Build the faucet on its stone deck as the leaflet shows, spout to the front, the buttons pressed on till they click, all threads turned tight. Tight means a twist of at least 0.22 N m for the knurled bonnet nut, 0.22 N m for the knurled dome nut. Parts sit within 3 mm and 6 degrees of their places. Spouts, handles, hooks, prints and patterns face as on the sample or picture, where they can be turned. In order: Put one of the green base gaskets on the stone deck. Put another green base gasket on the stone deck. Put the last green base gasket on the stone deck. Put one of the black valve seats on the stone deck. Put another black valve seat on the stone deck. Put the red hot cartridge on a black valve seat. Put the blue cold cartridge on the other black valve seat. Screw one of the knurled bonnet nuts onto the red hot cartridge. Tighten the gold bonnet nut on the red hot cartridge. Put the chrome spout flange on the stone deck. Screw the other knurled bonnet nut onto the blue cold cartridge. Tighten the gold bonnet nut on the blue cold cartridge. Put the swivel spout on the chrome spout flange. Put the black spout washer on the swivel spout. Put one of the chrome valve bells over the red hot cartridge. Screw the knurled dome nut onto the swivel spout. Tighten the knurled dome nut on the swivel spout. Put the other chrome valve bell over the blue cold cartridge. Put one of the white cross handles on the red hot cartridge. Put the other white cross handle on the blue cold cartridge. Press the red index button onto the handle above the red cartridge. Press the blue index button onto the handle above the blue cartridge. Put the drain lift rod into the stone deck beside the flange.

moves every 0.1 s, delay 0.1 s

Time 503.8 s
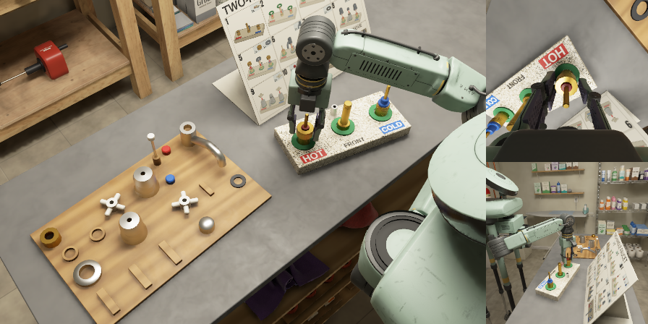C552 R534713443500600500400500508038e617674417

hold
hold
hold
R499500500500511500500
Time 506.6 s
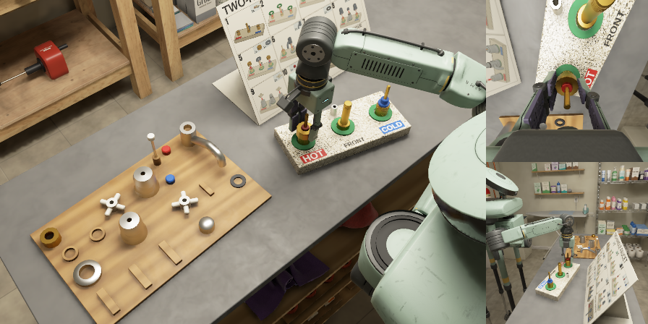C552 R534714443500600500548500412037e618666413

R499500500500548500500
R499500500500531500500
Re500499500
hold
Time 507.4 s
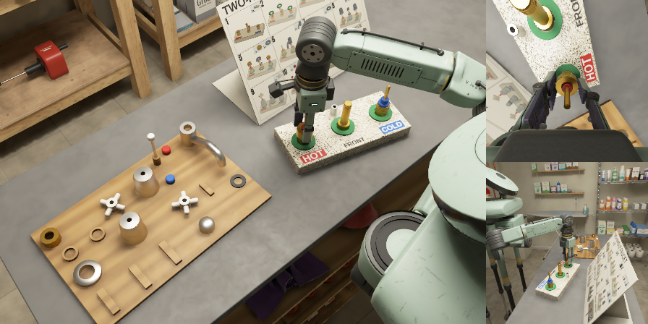C552 R534714443500600500511500401039e618666413

R500500500499455500500e499520510
R500500500499448500500
R499500500500447500500e499507504
R500500500500447500500e499503502
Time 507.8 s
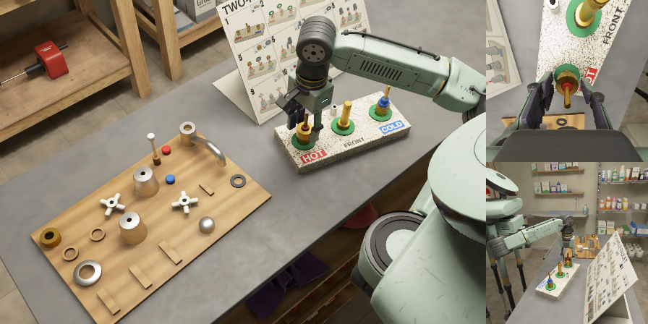C552 R534713443500600500569500428049e618674417

R501499500500447500500e500498499
R500500500500446500500e499503502
R500500500500447500500e500497499
R500501500500448500500e500502501
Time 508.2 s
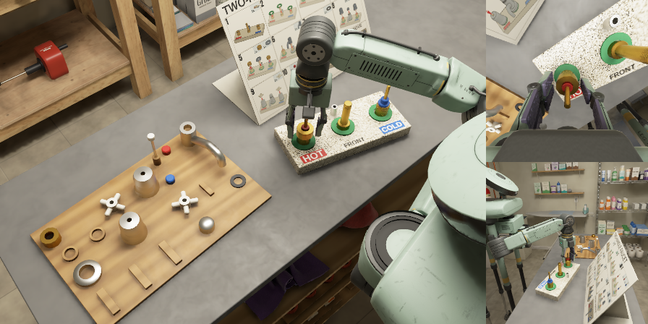C552 R534713443500600500600500497049e618674417

R500500500500446500500e500498499
R500500500500447500500e500503501
R500500500500447500500e500498499
R500500500500447500500e500502501
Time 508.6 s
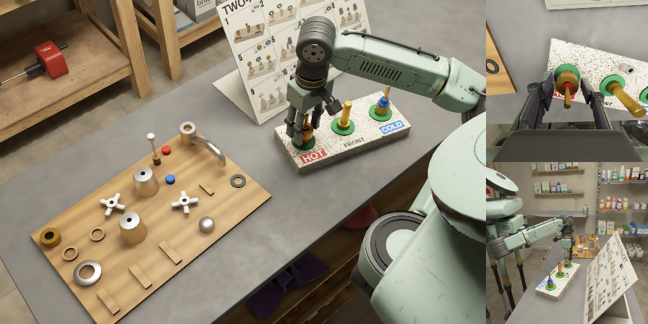C552 R534713443500600500574500568049e618674417

R500500500500447500500e500498499
R500500500500447500500e500500500
R500500500500447500500e500495498
R500500500500447500500e500500500
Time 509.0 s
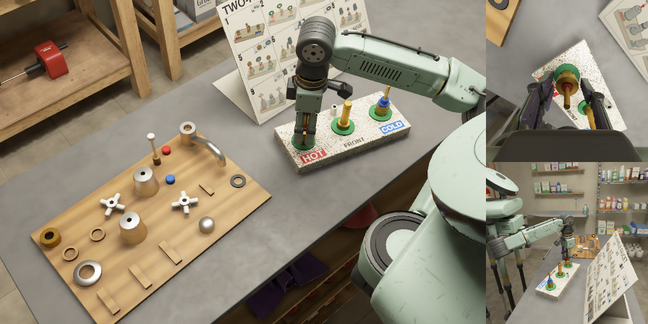C552 R534713443500600500505500600049e618674417

R500500500500448500500e500500500
R500500500500447500500e500502501
R500500500500447500500e501499499
R500500500500448500500e500502501
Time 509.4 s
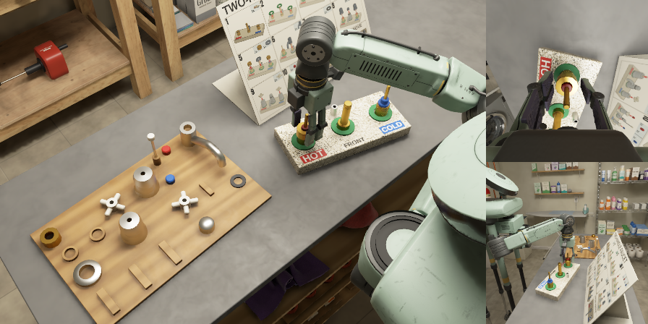C552 R534713443500600500433500574049e618674417

R500500500500448500480e500500500
R500500500500447500500e500502501
R500500500500451500500e501497498
R500500500500469500500
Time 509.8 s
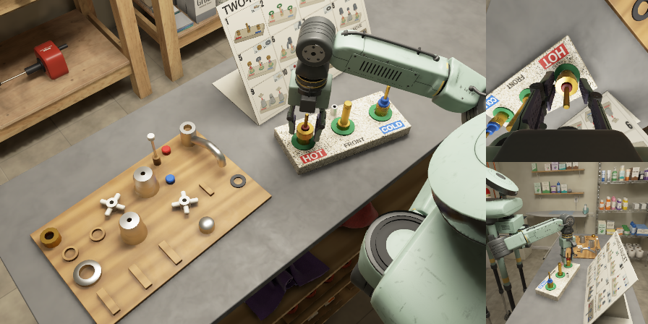C552 R534714443500600500400500499038e618674417

R500500500500488500500
hold
hold
hold
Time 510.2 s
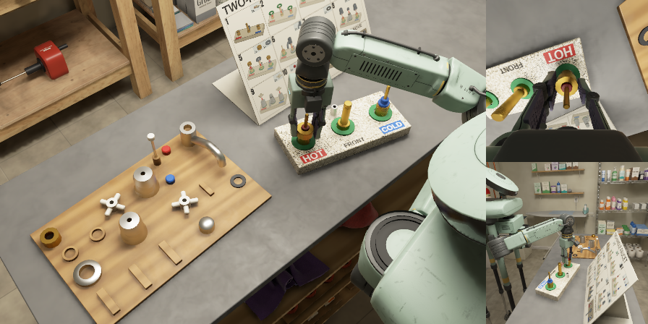C552 R534714443500600500401500489037e618674417

hold
R500500500500511500500e501493496
R500500500500523500500
R500500500500536500500e501482491
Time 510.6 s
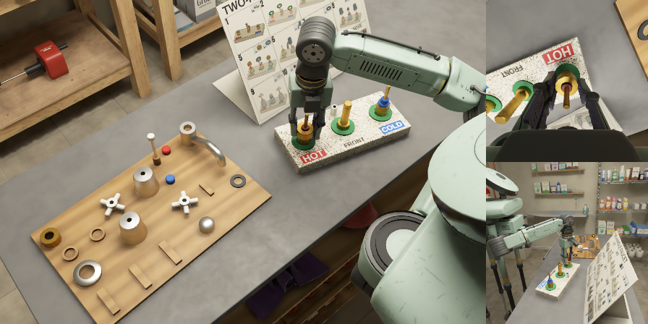C552 R534714443500600500400500505037e618672416

R500500500500546500500
R500500500500551500500e500490495
R500500500500552500500
R500500500500551500500e500499499
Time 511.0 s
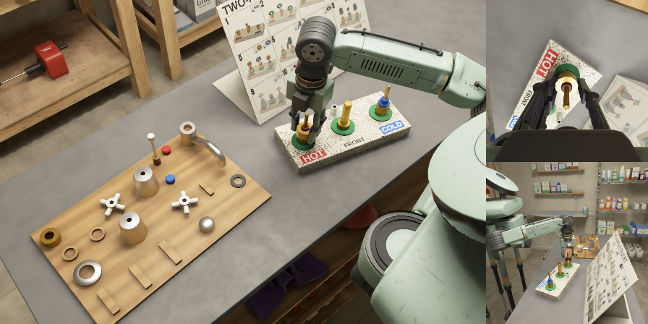C552 R534714443500600500421500562037e618667414

R500500500500552500500e500501501
R500500500500553500500e500503502
R500500500500553500500e500498499
R500500499500552500500e500501500
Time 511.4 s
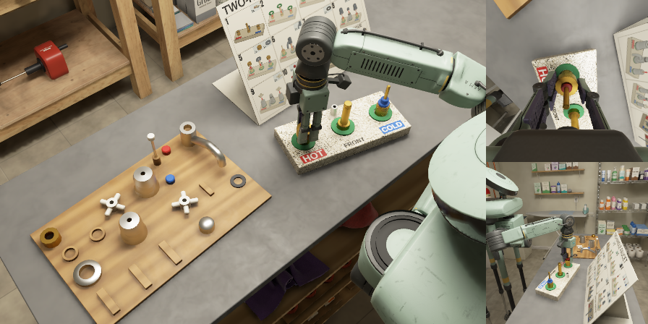C552 R534714443500600500486500599037e618667413

R500500499500552500500e500504502
R500500499500553500500e499500500
R500500499500552500500e499499500
R499500499500553500500e499497499
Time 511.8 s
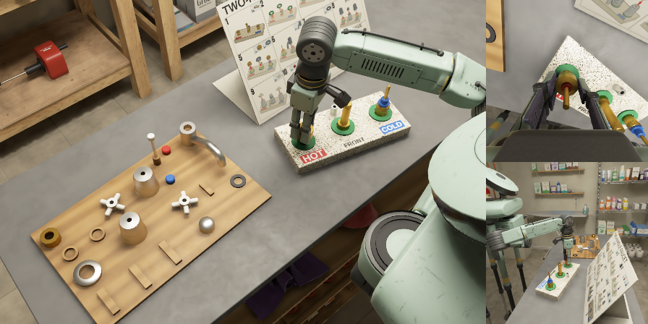C552 R534714443500600500558500581037e618667413

R499500499500553500500e499502502
R499500499500553500500
R499500499500552500500e499500501
R499500499500551500500e499501501
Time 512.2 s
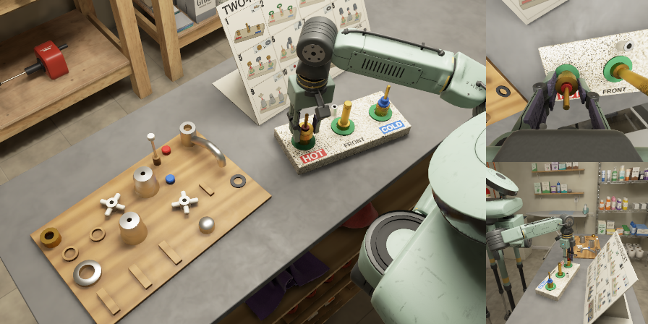C552 R534714443500600500599500517037e618666413

R499500499500551500500e498502502
R499500499500553500500e498498500
R499500499500552500500e498499501
R499500500500553500500e498502502
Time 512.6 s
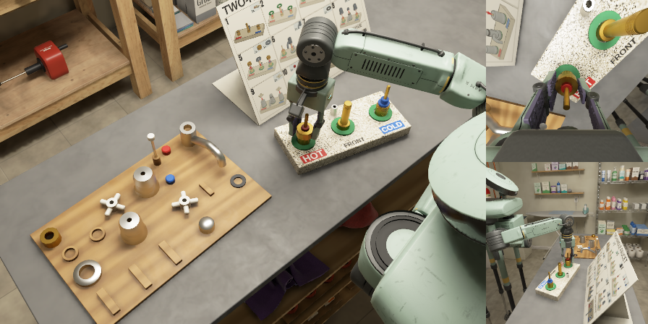C552 R534714443500600500583500444037e618667413

R498500500500552500500e498500501
R498500500500551500500e499499501
R499500500500548500500e499498500
R499500500500532500500
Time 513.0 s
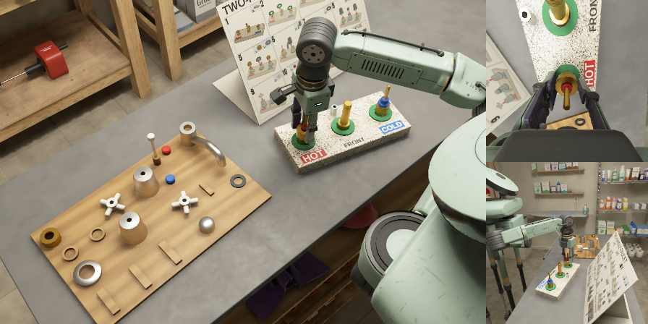C552 R534714443500600500522500403037e618667413

hold
hold
hold
R499500500500492500512
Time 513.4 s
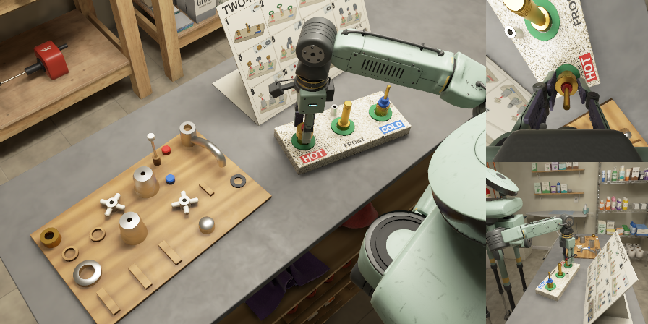C552 R534714443500600500503500400037e618666413

R499500500500482500500
R499500500499466500500
R500500500499453500500
R500500500500446500500e497518510
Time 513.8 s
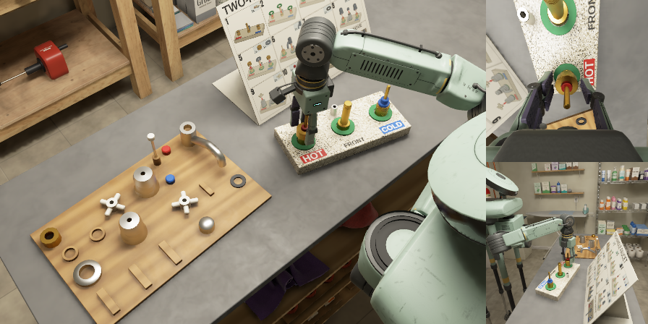C552 R534714443500600500538500408049e618670415

R500500500500447500500e500504502
R500500500500446500500e500502501
R500500500500445500500e500499500
R500500500500445500500e500496498
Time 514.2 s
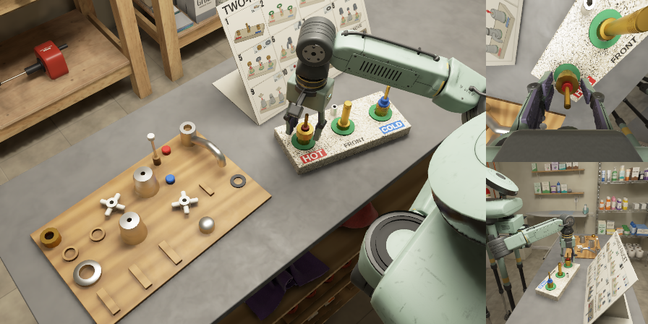C552 R534714443500600500592500462049e618674417

R500500500500445500500e500498499
R500500500500445500500e500500500
R500500501500445500500e500502501
R500500500500445500500e500500500
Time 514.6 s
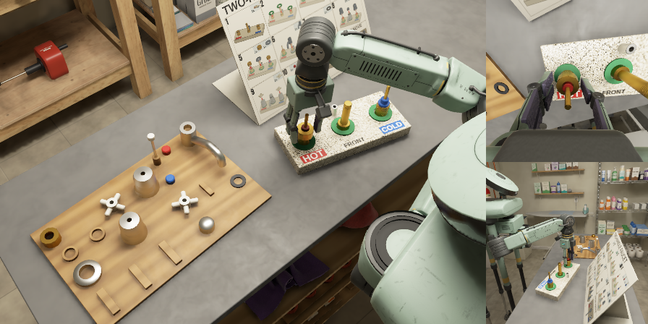C552 R534714443500600500591500540049e618674417

R500500500500445500500e500502501
R500500500500446500500e500500500
R500500500500445500500e499501501
R500500500500445500500e501496498
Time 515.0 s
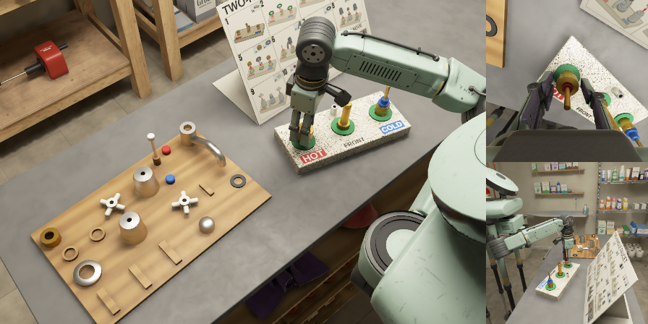C552 R534714443500600500534500594049e617675418

R500500500500446500500e501501500
R500500500500445500500e501499499
R500500500500445500500e500505502
R500500500500445500500e501499499
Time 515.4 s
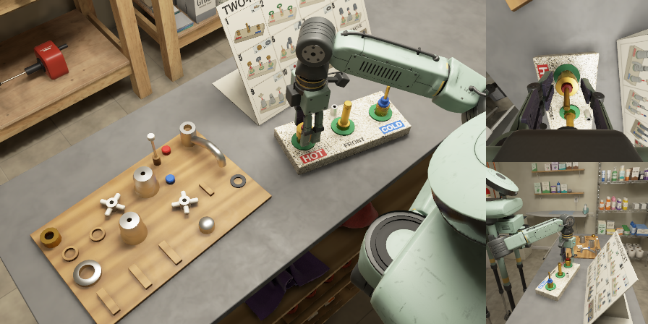C552 R534714443500600500457500590049e618674417

R500500500500446500500e501499499
R500500500500446500500e500496498
R500500500500445500500e499501501
R500500500500445500500e500500500
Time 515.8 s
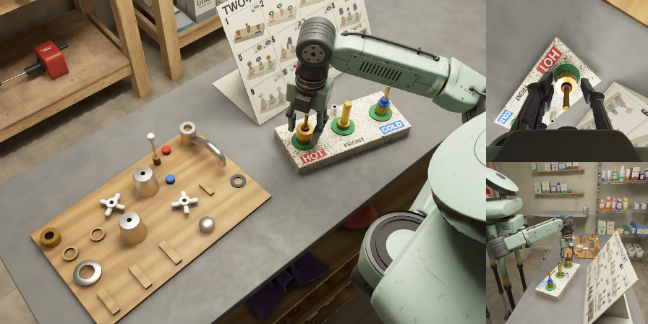C552 R534714443500600500405500532049e618674417

R500500500500445500480e501503501
R500500500500445500500e500500500
R500500500500448500500e499506503
R500500500500467500500
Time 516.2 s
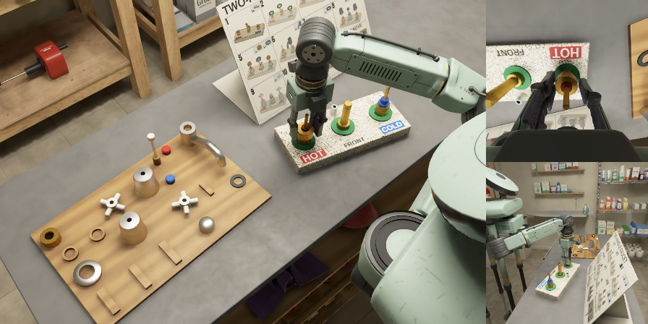C552 R534714443500600500411500454038e618675418

hold
hold
hold
R500500500500511500500e501494497
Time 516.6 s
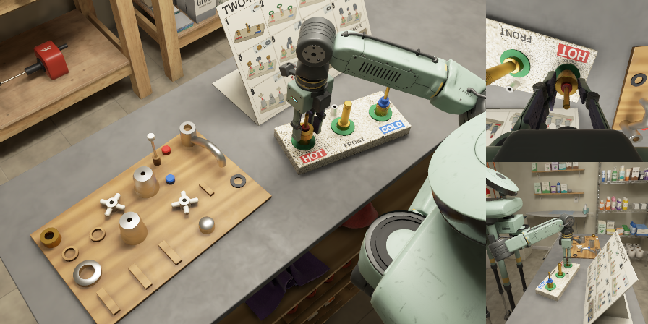C552 R534714443500600500422500438037e617677419

R500500500500523500500
R500500500500537500500e501483492
R500500500500546500500e502478489
R500500500500551500500e501477488
